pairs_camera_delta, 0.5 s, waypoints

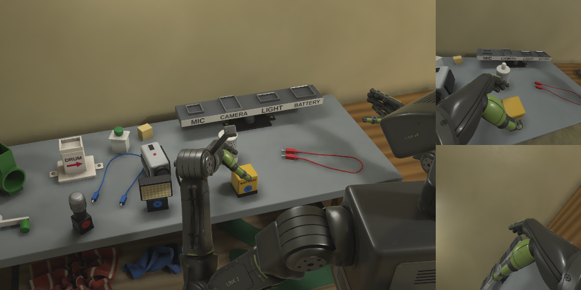R 407 -104 1383, -93 -34 16, 35 -65 67, 96, tips 15 -12 123, 21 106 124, 4 106 125, -13 107 122, -28 104 102. L 54 50 1306, 67 41 62, 34 58 -74, 86, tips 15 3 124, 21 -97 126, 4 -97 125, -12 -98 122, -28 -101 104. Base. Camera 926, 0 -79 -61

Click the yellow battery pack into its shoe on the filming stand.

R: position x=+0 y=+0 z=+0 | L: position x=+11 y=+31 z=+25 rotation rx=-0.5 ry=+0.3 rz=-0.4 grip=-19 thumb thumb_x=+0 thumb_y=-10 thumb_z=+0 index index_x=+0 index_y=+10 index_z=+0 middle middle_x=+0 middle_y=+10 middle_z=+0 ring ring_x=+0 ring_y=+10 ring_z=+0 little little_x=+0 little_y=+7 little_z=+3
